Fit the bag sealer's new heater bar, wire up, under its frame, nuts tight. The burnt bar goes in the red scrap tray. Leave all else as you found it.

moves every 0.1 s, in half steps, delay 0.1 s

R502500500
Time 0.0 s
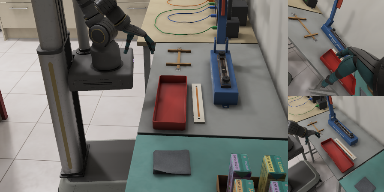C532 R488647561500600500600500502081t513490603i518589604m503590605e422590624

hold
Re512494507
hold
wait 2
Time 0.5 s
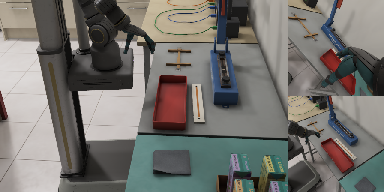C532 R488647561500600500600500502081t513490603i518589604m503590605e423589624

hold
B499499500
B496492500
B490479500
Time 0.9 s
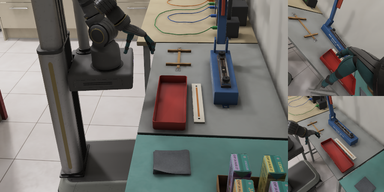C532 R488647561500600500600500502081t513490603i518589604m503590605e424589624

B483464500
B477452501
B474446501
B473444501
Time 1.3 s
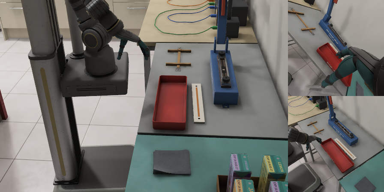C532 R482647546500600500600500502081t513490603i518589604m503590605e418589612

B474448500
B478455500
B484467500
B492482500
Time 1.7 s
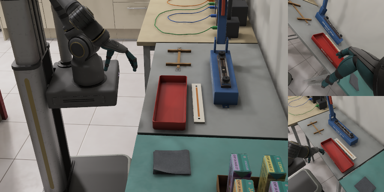C532 R472647526500600500600500502081t513490603i518589604m503590605e408589591

hold
hold
hold
hold
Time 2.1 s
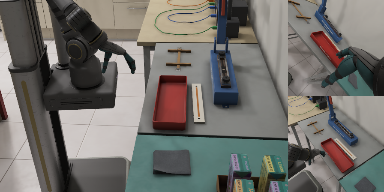C532 R471647523500600500600500502081t513490603i518589604m503590605e406589587

hold
hold
R528502502500502500500t500503501i500497501m500497500
R554504507500504500500t500506501i500496501m500498500
R593506511500506500500t500523504i499485504m500492501
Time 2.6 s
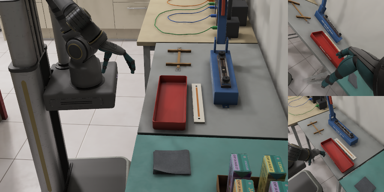C532 R471647523500600500600500502081t513490603i518588604m503589605e406589587

R617508513500508500500t500503500i500496500m500496500
R633508516500508500500t500502499i500496499m500492500
R639510516500508500500t500499498i500497498m500490499
R641508518500508500500t500507499i500496498m500489500
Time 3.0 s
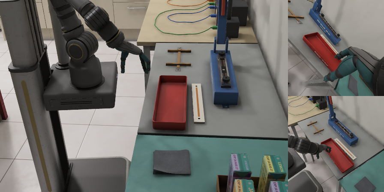C532 R487648525500600500600500498068t513500605i517579607m503582606e413586583

R641510518500508498500t500505500i500493499m500495500
R643510518500508498500t500505500m500495500
R643510518500508498500t500505500i500495500m500495500
R643510518500508498500i500495500m500495500
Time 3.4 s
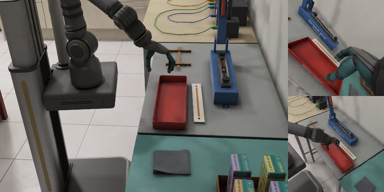C532 R509649528500600500600500494054t513506605i517572605m503573605e427584578

R643510518500508498500t500504500m500496500
R643510518500508498500t500505500i500496500
R641510516500508500500t501518498i500489499m500494499
R641508518500508500500t500502500i500499500m500499500
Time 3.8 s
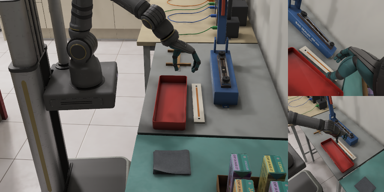C532 R532651531500600500599500489044t513511605i517567605m504567605e444585575

R639508516500508498500t500497500i500502500m500501500
R631510516500508498500
R619514513
R595520510500506498500
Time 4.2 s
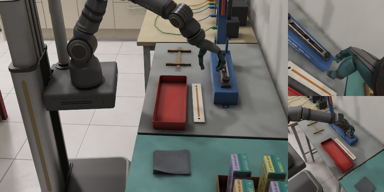C532 R554652533499600500599501485040t513514604i517565605m504566605e462591574

R569524508498506498500
R538520504500506498500
hold
R506504500
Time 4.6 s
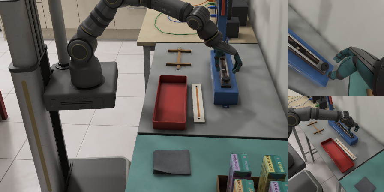C532 R567656535500600500598500482041t513512604i517566605m504567605e472598574

hold
hold
hold
R500498498
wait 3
R502518504
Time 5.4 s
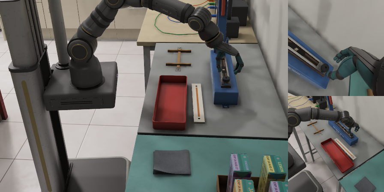C532 R567656535500600500598500481042t513512604i517566605m504567605e473598574

R504536508
R505550510
R502548506
R500534502
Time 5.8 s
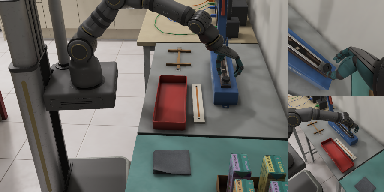C532 R568660536500600500598500481042t513512604i517566605m504567605e473599574

R500520500
hold
hold
hold
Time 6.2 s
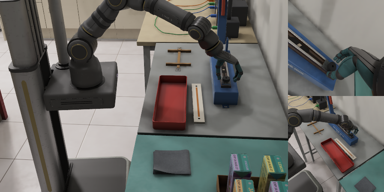C532 R568665536500600500598500481042t513512604i517566605m504567605e474600573

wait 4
R509500487
R521500477
R528500472
R531500476
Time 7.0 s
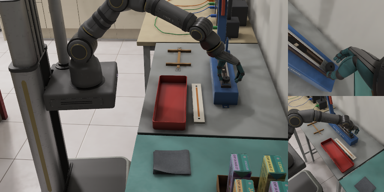C532 R570665534500600500598500481043t513511604i517566605m504567605e475601573

R533500486
R534500496t500505500
R533500510t501507500
R527500522t503509500
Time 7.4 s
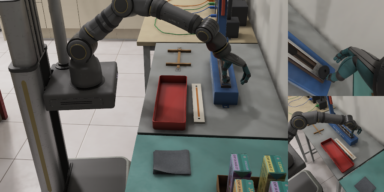C532 R574665532500600500598500481047t509507604i517566605m504567605e479605570

R516498533t506509500
R506500538t509508500
R492500539t512505501
R482500535t514499501
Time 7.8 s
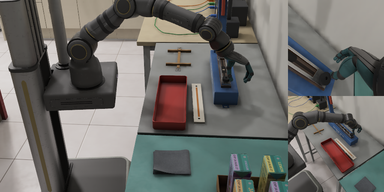C532 R577665535500600500598500481033t506520603i517566605m504567605e481607571

R471502518t511494501
R466502504t506491501
R469500490t501491501
R475498479t498492501
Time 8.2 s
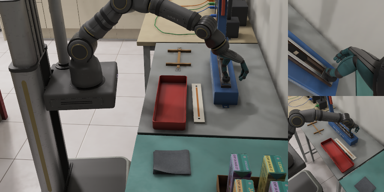C532 R573665539500600500598500481037t520517604i517566605m504567605e478603574

R484498471t495493501
R496500468t494496500
R510500467t493498500
R520500473t492501500
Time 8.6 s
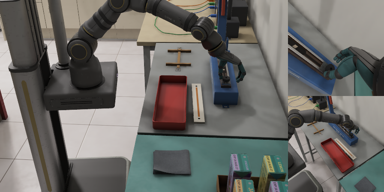C532 R570665535500600500598500481047t519507605i517566605m504567605e476601573

R529500482t492504500
R534498496t494507499
R533500510t497509499
R527498522t500509499
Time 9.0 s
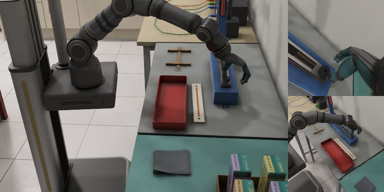C532 R574665532500600500598500481048t508506604i517566605m504567605e479605570

R516498531t503509500
R506500536t507507500
R492500537t510504501
R482500533t512499502
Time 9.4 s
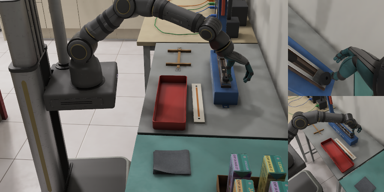C532 R577664535500600500598500481034t504519602i517566605m504567605e481606571

R471500520t512493502
R466502506t509488502
R467502490t504486502
R473502480t499486501
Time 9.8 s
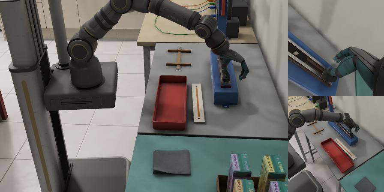C532 R573664539500600500598500481034t520520604i517566605m504567605e478603574

R484500471t496489501
R498500468t495493500
R512498469t494497500
R521500477t495502500
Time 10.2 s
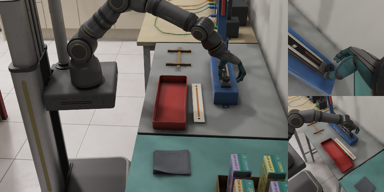C532 R570665535500600500598500481047t517507605i517566605m504567605e476601572

R529500486t495505500
R532500498t497507500
R531500510t499509500
R527500522t502510500
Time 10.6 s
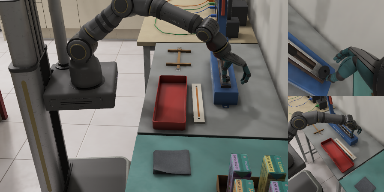C532 R574665532500600500598500481049t509505604i517566605m504567605e479605570

R516500531t505511500
R506500538t508509500
R492500539t511506500
R482500535t513500501
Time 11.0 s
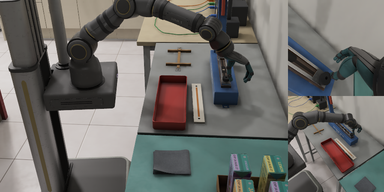C532 R577664535500600500598500481034t505520603i517566605m504567605e481607571

R471500520t512494501
R466502504t508491501
R467502490t504489501
R473502480t499488501
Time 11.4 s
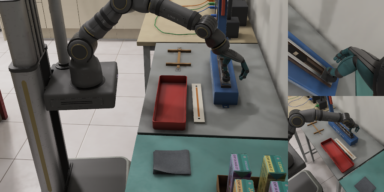C532 R573664539500600500598500481034t520520603i517566605m504567605e478603574

R484500471t496490501
R496500468t495494501
R510498469t493496501
R520500473t492500500
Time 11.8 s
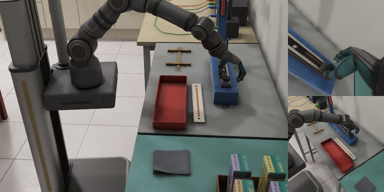C532 R570664535500600500598500481047t520507605i517566605m504567605e476601572

R529500484t491504500
R532500494t493507500
R531500510t496510500
R527500522t499511500
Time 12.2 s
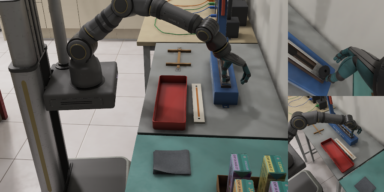C532 R574664532500600500598500481050t509504604i517566605m504567605e479605570

R518498531t503511500
R506500538500500500500t506509500e502496526
R494500536t510506500
R482500535t512501501
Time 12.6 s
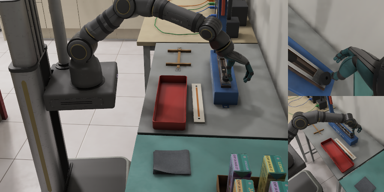C532 R577664535500600500598500481035t504519603i517566605m504567605e481607571

R471502522t512494502
R464502506t510489502
R459502492t505486502
R459502482t500486501
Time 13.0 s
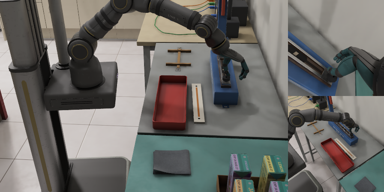C532 R574664539500600500598500481031t518523603i517566605m504567605e478603574

R469500484t497488501
Rt495495500
Rt495501500
Rt496503500
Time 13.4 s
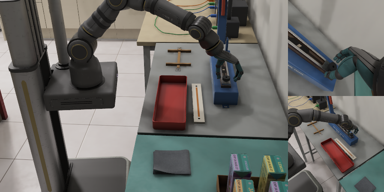C532 R568664537500600500598500481045t516509605i517566605m504567605e474600574

Rt497503500
hold
hold
R509500487
R519500475
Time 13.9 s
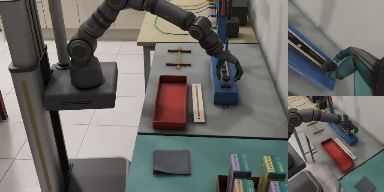C532 R568664537500600500598500481042t513512605i517566605m504567605e474600574

R526500470
R531500474
R533498486
R534498496t501505500
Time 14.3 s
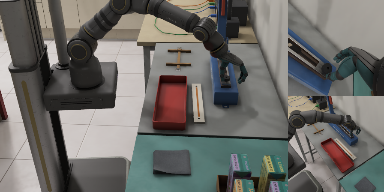C532 R572664532500600500598500481047t512507605i517566605m504567605e478603572

R533498510t502507500
R525500523t504508500
R516500533t506508500
R506500540t508507500
